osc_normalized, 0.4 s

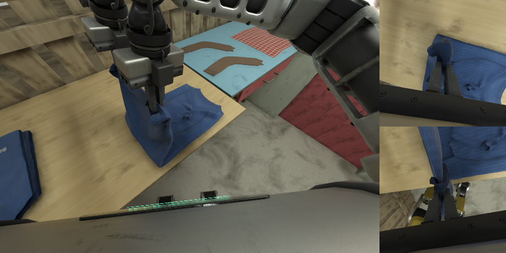R 327 53 1034, -10 14 -98, 56 -81 -17, 8. L 475 156 1035, 2 22 -97, 58 -80 -17, 7. Base. Head -6 57. Camera 109 -7 1262, 54 -5 -84, -10 -99 0

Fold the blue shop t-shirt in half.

[0.099, -0.152, -0.151, 0.129, 0.084, -0.013, 0.89, 0.101, -0.152, -0.153, 0.106, 0.116, 0.019, 0.89, 0.000, 0.000, 0.000, 0.000, 0.000]
